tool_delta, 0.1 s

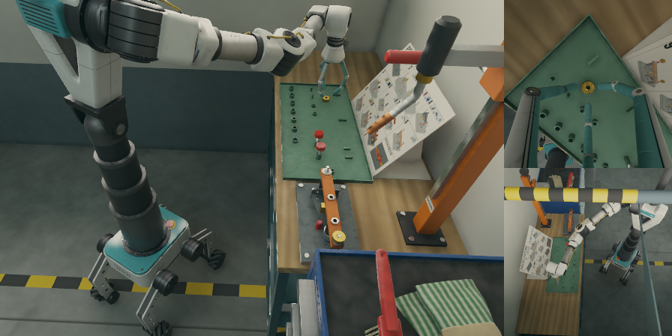R 316 750 1146, 5 100 2, 31 1 -95, 45, tips 0 -29 199, 25 15 199, -25 15 199. Base. Camera 1583, 1 72 69, 100 -2 0

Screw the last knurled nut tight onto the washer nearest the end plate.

R505496513500502500499t500500500i500500500m500500500 B500500500
